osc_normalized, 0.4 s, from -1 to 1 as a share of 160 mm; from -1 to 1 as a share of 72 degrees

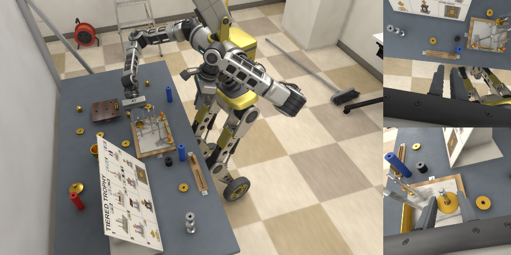R 475 -28 117, 20 73 -65, 96 -26 0, 37. L 335 288 405, 26 -10 -96, -37 -93 0, 13. Base. Camera 735 944 1106, -34 -60 -73, -85 52 -4

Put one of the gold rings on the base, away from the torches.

[-0.001, 0.000, -0.382, 0.000, 0.000, 0.000, 0.50, 0.000, 0.000, 0.000, 0.000, 0.000, 0.000, 0.77, 0.000, 0.000, 0.000]
